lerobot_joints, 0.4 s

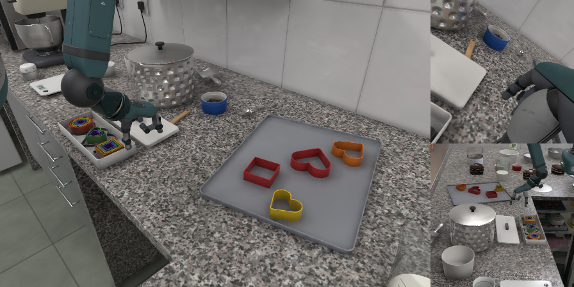R joints -21 65 138 -66 15, 383 148 76, 5 19 -98, 99 15 8, 54, tips 15 0 125, 15 94 126, 6 43 74. Torso joints 896. Base. Camera 190 -519 498, 43 71 -56, 84 -53 -3
{"j1.pos": -20.8, "j2.pos": 64.9, "j3.pos": 138.2, "j4.pos": -65.7, "j5.pos": 15.3, "grip.pos": 56, "thumb_x.pos": 15.0, "thumb_y.pos": -0.1, "thumb_z.pos": 124.6, "index_x.pos": 15.3, "index_y.pos": 93.7, "index_z.pos": 125.6, "middle_x.pos": 6.4, "middle_y.pos": 43.4, "middle_z.pos": 73.8, "t1.pos": 895.8, "forward.pos": 0.0, "left.pos": 0.0, "turn_left.pos": 0.0}

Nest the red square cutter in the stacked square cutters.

{"j1.pos": -8.6, "j2.pos": 62.3, "j3.pos": 132.5, "j4.pos": -58.9, "j5.pos": -5.0, "grip.pos": 56, "thumb_x.pos": 15.0, "thumb_y.pos": -0.5, "thumb_z.pos": 124.5, "index_x.pos": 15.4, "index_y.pos": 94.0, "index_z.pos": 125.6, "middle_x.pos": 6.4, "middle_y.pos": 43.5, "middle_z.pos": 74.0, "t1.pos": 895.8, "forward.pos": 0.0, "left.pos": 0.0, "turn_left.pos": 0.0}
